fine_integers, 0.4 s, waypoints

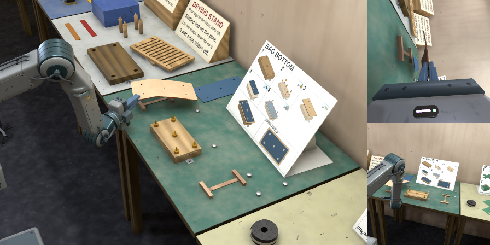R 679 29 88, 88 47 9, -8 -3 100, 3. Base. Camera 145 -1350 1090, 37 71 -60, 88 -47 0
67927,2876,8820,8775,14811,16102,322,0,0,0

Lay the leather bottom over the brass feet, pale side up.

68471,-28,9156,10887,11809,12947,0,-7,0,0
